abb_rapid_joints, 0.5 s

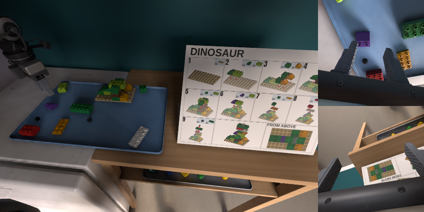R joints 12 125 5 134 -53 79 -142, 267 -302 233, 0 0 -100, 0 100 0, 110. L joints 103 79 -108 81 -87 85 -18, 410 528 93, 0 0 -100, -31 -95 0, 45. Torso joints 409. Base. Head 15 46. Camera 118 21 433, 67 18 -72, 26 -97 0
T_ROB_R: MoveAbsJ [12.3,124.5,4.8,134.1,-52.9,79.3,-141.7], vmax, fine, tool0;
T_ROB_R: g_MoveTo 110.0;
T_ROB_L: MoveAbsJ [103.3,79.3,-108.2,80.5,-86.9,85.4,-17.5], vmax, fine, tool0;
T_ROB_L: g_MoveTo 45.3;
Set_torso [408.6];
Set_base [0.0,0.0,0.0];
Set_head [14.9,45.9];

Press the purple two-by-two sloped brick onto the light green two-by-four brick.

T_ROB_L: MoveAbsJ [100.1,81.8,-108.8,79.7,-87.4,81.6,-6.1], vmax, fine, tool0;
Set_base [0.1,0.0,0.0];
